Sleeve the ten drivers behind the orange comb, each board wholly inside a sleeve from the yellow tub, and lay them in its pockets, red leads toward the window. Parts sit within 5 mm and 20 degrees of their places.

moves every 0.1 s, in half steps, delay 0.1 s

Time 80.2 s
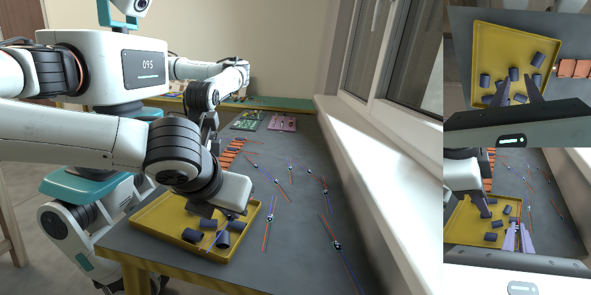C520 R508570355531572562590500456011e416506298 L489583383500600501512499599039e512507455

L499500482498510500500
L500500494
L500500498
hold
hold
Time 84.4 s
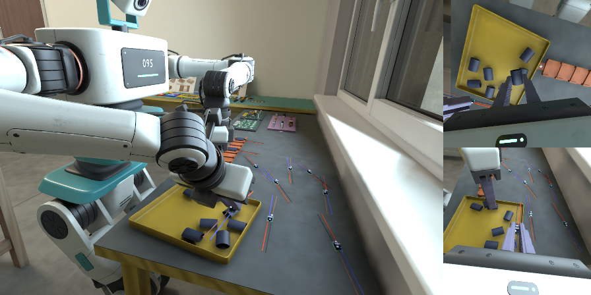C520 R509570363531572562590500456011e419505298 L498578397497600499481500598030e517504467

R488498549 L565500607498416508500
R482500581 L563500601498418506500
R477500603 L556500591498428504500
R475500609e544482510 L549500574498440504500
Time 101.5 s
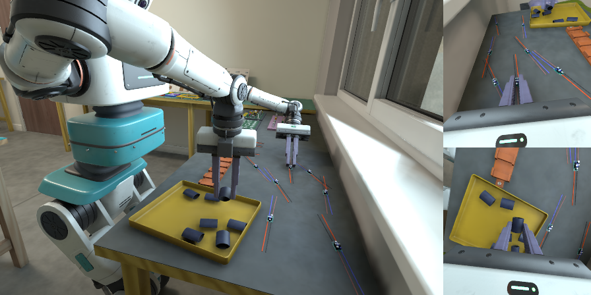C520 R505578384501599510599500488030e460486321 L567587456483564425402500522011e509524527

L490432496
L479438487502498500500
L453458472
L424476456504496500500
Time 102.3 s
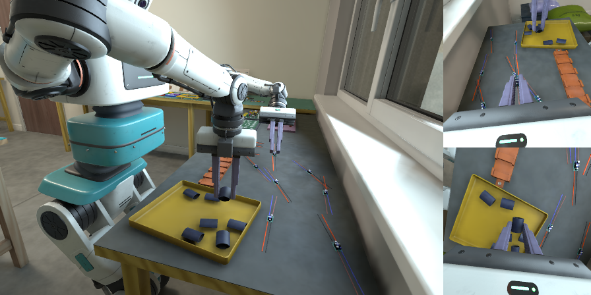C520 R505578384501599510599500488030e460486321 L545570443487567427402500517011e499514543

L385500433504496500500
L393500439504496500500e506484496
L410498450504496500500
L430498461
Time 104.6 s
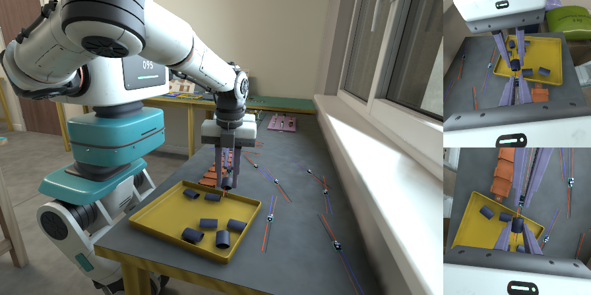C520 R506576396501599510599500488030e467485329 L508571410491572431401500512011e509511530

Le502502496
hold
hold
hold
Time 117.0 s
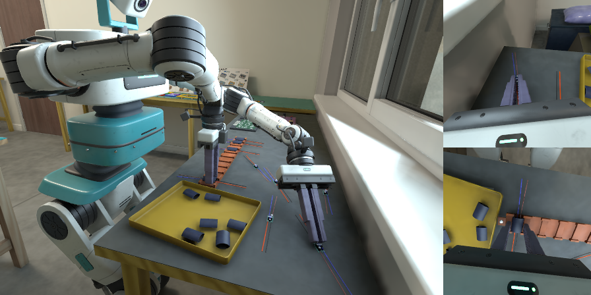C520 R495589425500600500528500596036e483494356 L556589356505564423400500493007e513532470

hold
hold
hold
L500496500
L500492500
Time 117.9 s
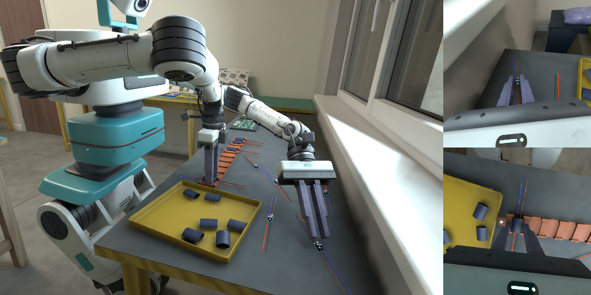C520 R495589425500600500528500596036e483494356 L556585356506564423400500493017e514530471

L500490500
hold
hold
hold
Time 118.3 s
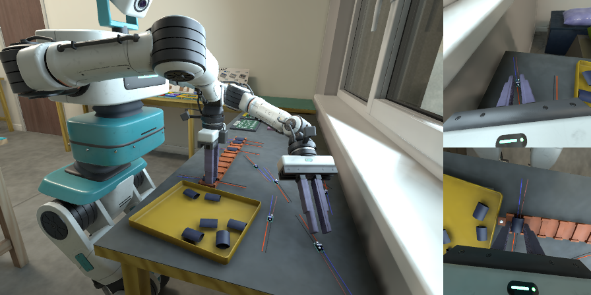C520 R495589425500600500528500596036e483494356 L556582356505564423400500493017e514528472

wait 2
R500496500 L500500502500498500500
R500488500 L500500506
R500474498e496480500 L500500510500496500500
R500466494 L498502510500496500505
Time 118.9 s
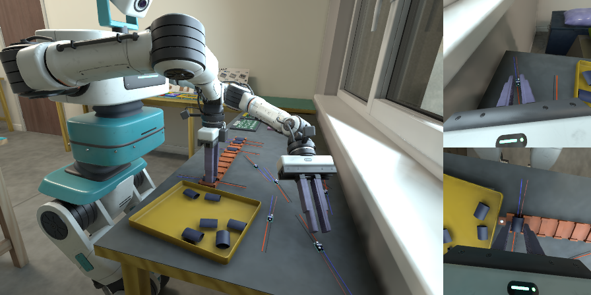C520 R495587425500600500528500596036e482493356 L556582357506564423400500492017e515528473

R497470478 L500500506
R496480456500504500500 L502500502500498500500
R494490422500506500500
R489498391500508500500
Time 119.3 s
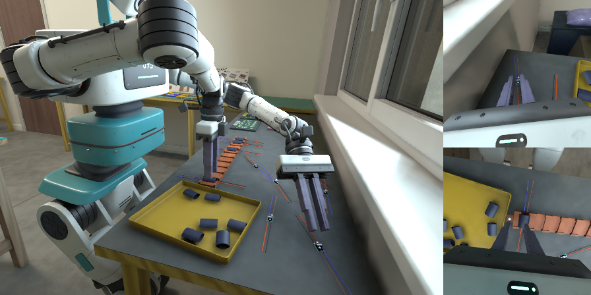C520 R494581418500600500530500595036e480489351 L556583358508564424401500489021e515528475

R488500373500510502500e439490393
R486500367500510502500
R486500365498510500500
R486502367498510500500
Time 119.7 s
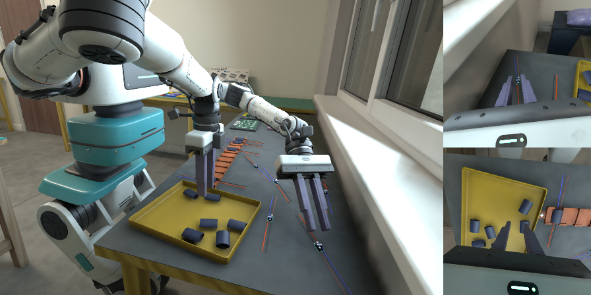C520 R491581390500600501536499593036e467487327 L556583358508564424401500489022e515528475

R489506379498510502500e413506426
R491510393498508502500e422506444
R492510420498506500500
R495508444498504500500
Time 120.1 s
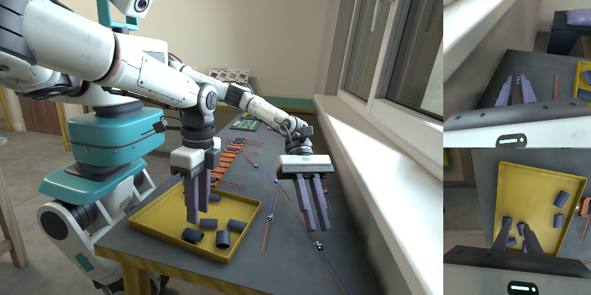C520 R489582365500600501543499590036e447489310 L556583358508564424401500489022e515528475

R499504468
R501502486
hold
hold
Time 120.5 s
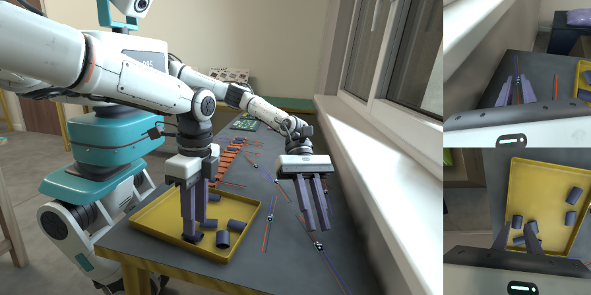C520 R488583359500600500544500590036e441490306 L556583358508564424401500489022e515528475

R500500500
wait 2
R500504500 L500502496
R500510500 L500508490
R500518498 L499518484
R498524498 L501524482
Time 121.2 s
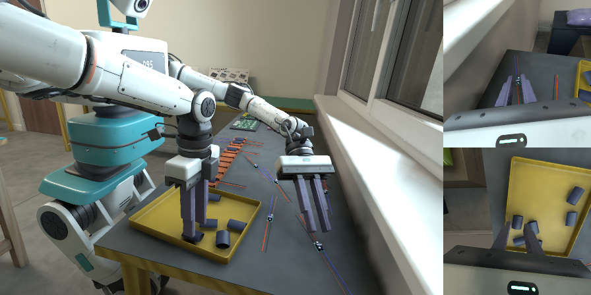C520 R488584359500600500544500590036e441491306 L556583357508564424401500489022e515528474

R498524500 L503524486
R500518500 L500518492
L500510498
R500504500
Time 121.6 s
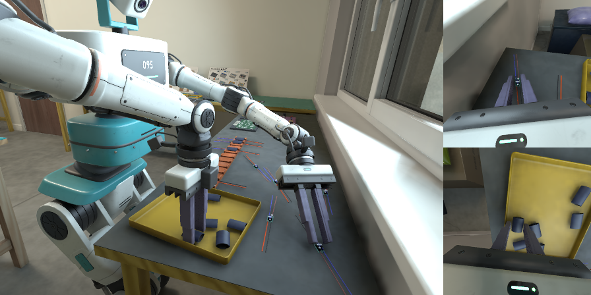C520 R488589359500600500544500590036e442493307 L556588354508564424401500489022e513531469

hold
hold
R500498500500500500492 L500500500500500500487
hold
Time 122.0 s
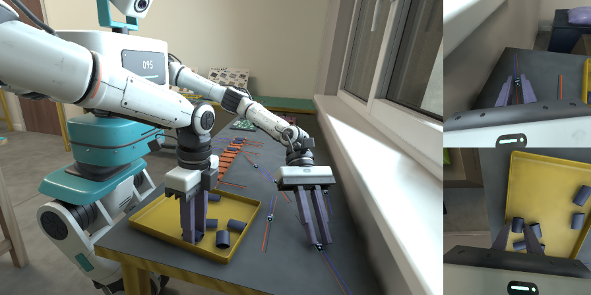C520 R488589359500600500544500590036e442493307 L556588354508564424401500489022e513531469

hold
hold
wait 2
R500500500500500500497 L500492500500500500497
L500482500500500500506
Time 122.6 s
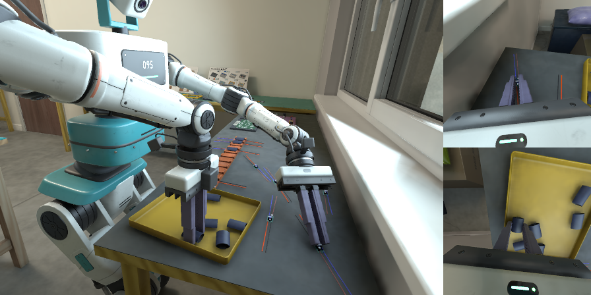C520 R488589359500600500544500590030e442493307 L556588354508564424401500489010e513531469

L500460500
L500438502
L496430510502502500500
L487438521
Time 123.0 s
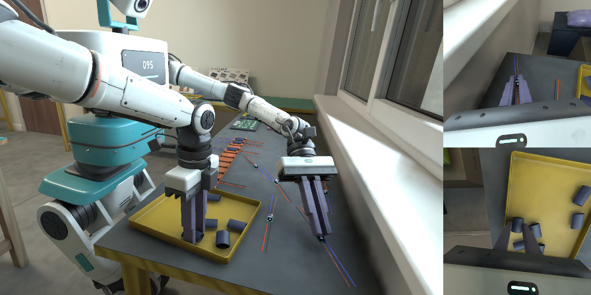C520 R488589359500600500544500590030e442493306 L556580354508564424401500489010e515526471

R500494500 L468456545502506500500e519464565
R500484500 L451476570502508500500e518470589
R500468502 L436490593504510502500
R502456502500504500500 L425498607506512502500
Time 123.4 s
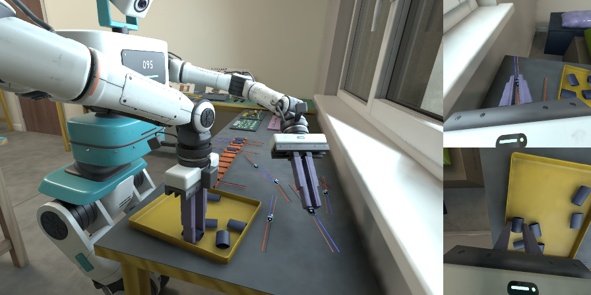C520 R488588359500600500544500590030e442492306 L550570364506565424400501492010e519518485

R506456508500512502500 L421500613506512502500
R511466517500524502500 L421502613506512502500
R521480531502544504500e533482522 L421504613506512502500
R530492543504562504500e545486528 L421502613506512500500
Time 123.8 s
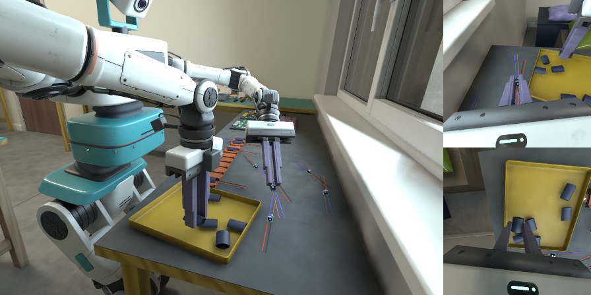C520 R489579361500600500552500585030e442489307 L533569388500568427400500500010e517515510

R538498554506576504500e550488534 L423502609504512500500
R539500558506582504500 L429502601504512500500
R539502558506582502500 L440502585504510502500
R536502554506578500500 L453502566504508502500
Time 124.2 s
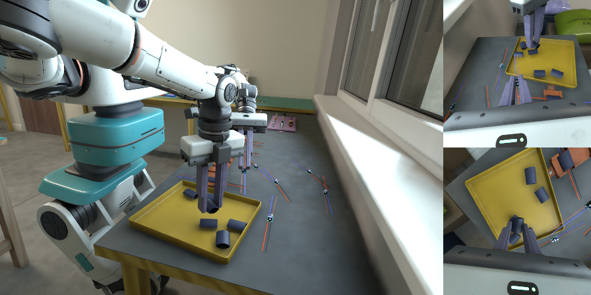C520 R497578372497600504589501546030e453486315 L517570411495570429400501507010e507513533

R530500545506566500500 L468502543504506500500
R524498535506552500500 L483500523
R517500523504534498500 L494500510
R507500512502518498500
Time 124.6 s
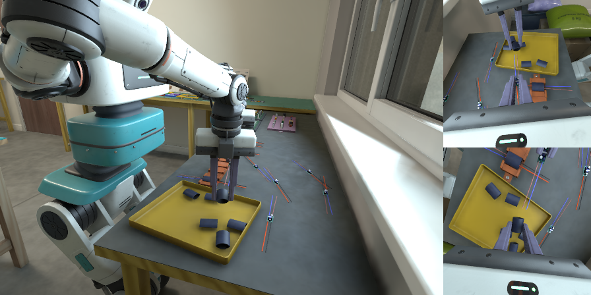C520 R504578382499600509600501497030e459486320 L509570422493572431401500511010e501512542

R502500506502508498500
R502500502
R500500500500500500500
hold
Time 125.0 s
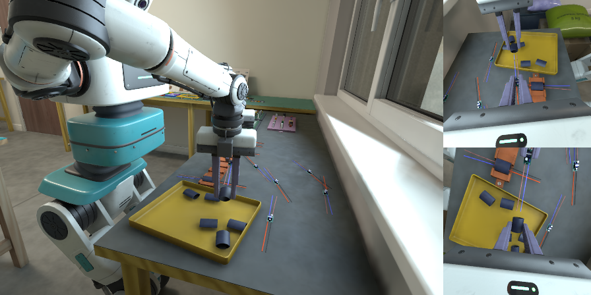C520 R505578384501599511599500488030e460486321 L509570422492572431401500511010e500512542

hold
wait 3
R502500504 L502502496
R503498516 L503504484
R503498528e517490521 L499504472e521496475
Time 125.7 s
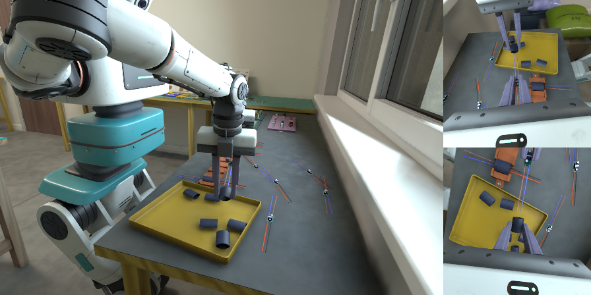C520 R505578384501599510599500489030e460486321 L510570421492572431401500511010e501512542

R504498536 L496504464
R506496540 L496504458
R504496540 L496506462
R502496534 L493508468
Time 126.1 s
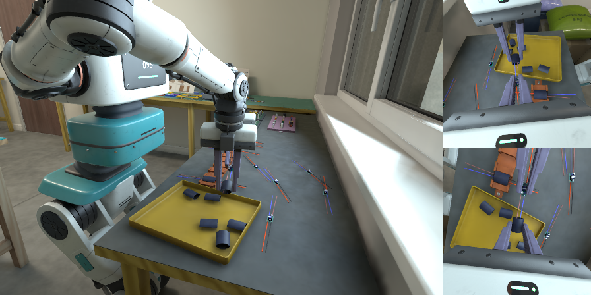C520 R506577393501599510599500489030e465485326 L509571413492572431401500511010e506512535

R503496524 L495506478
R501498514 L497504488
L498502494
R500500502 L500502498
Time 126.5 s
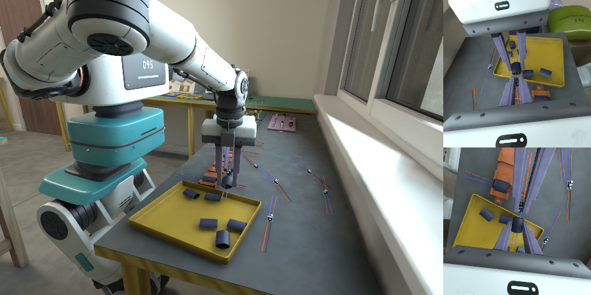C520 R506577397501599510599500489030e468484330 L508572409492572431401500511010e509514530

hold
hold
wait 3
L498500496
L498500492
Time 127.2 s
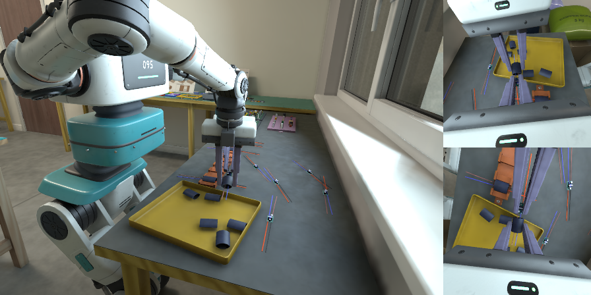C520 R506577397501599510599500489030e468484330 L508572409492572431401500511010e509514530

L499502486
L497502482
L497502484
L498502490
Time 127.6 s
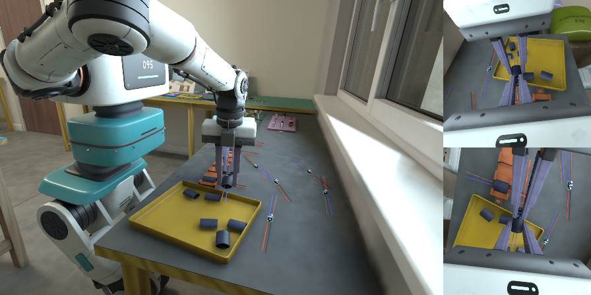C520 R506577397501599510599500489030e468484330 L507573405492572431401500511010e511514527

hold
L500500498
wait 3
L500500500500500500510
L500500500500500500506
hold
hold
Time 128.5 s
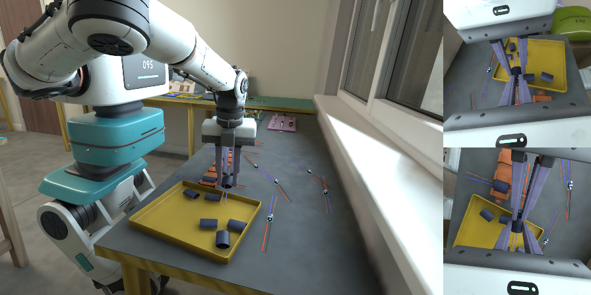C520 R506577397501599510599500489030e468484330 L507573404492572431401500511010e511515525

hold
hold
hold
hold
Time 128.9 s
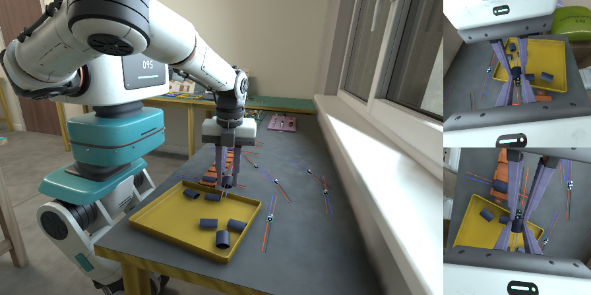C520 R506577397501599510599500489030e468484330 L507573404492572431401500511016e511515525

L500500506
L501500514
L503504526
L504512538
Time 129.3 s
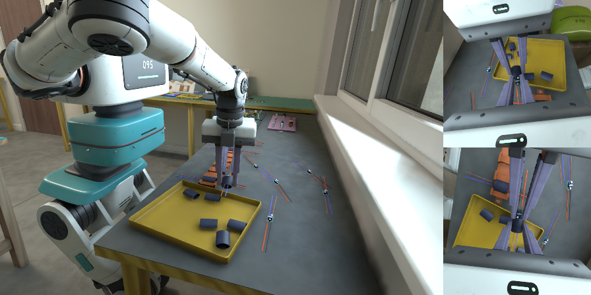C520 R506577397501599510599500489030e468484330 L507573406492572431401500511016e511515527

L504516536
L503512522
L502508510
hold
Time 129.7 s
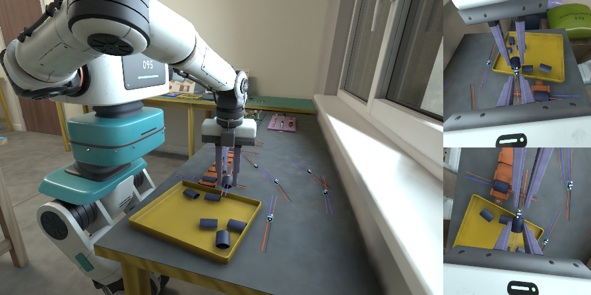C520 R506577397501599510599500489030e468484330 L508575412492572431401500511016e507515533

hold
L500500500500500500491
hold
hold
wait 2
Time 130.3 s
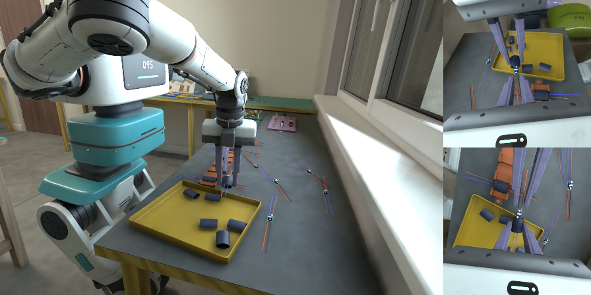C520 R506577397501599510599500489030e468484330 L508576413492572431401500511013e507515534

hold
hold
L500498496
L498494492
L499492482
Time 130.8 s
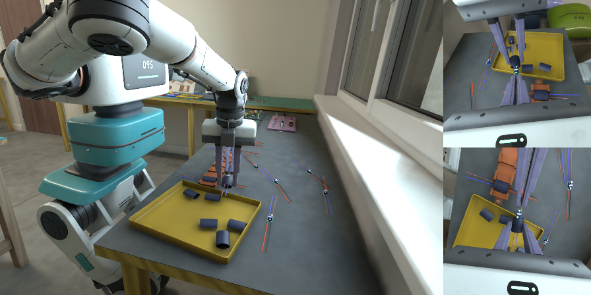C520 R506577397501599510599500489030e468484330 L508576413492572431401500511005e507515533

L497494476e515494475
L497498474
L497500476
L497500484
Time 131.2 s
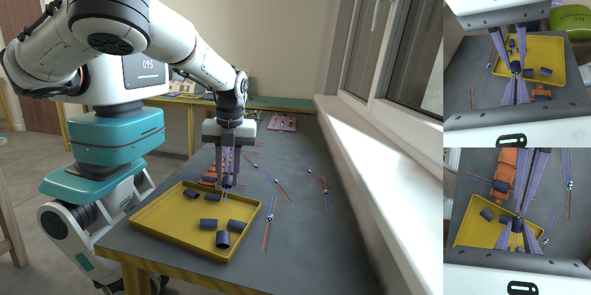C520 R506576397501599510599500489030e468484330 L508575408492572431401500511005e509515529

L498500492500500500512
hold
hold
hold
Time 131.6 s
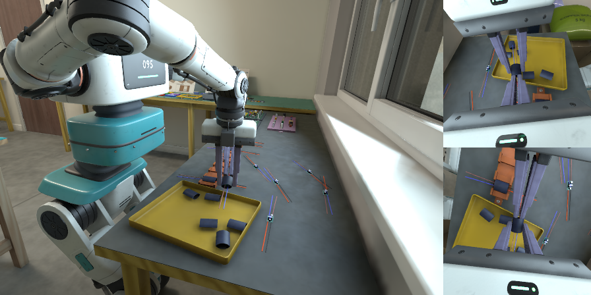C520 R506577397501599510599500489030e468484330 L507575406492572431401500511005e511515527

hold
hold
hold
hold
L502488508
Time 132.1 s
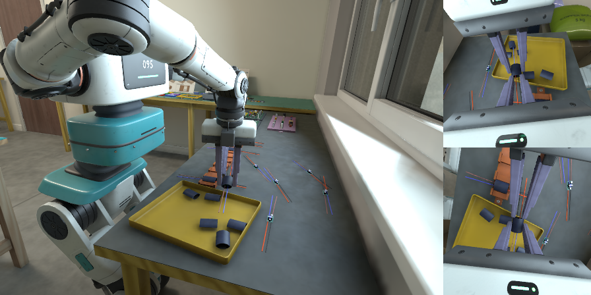C520 R506577397501599510599500489030e468484330 L507575406492572431401500511017e511515527

L501476516
R500500504500504500500 L503468530
R498500510498512500500 L506466544
R493500526498530500500 L518476549500498500500
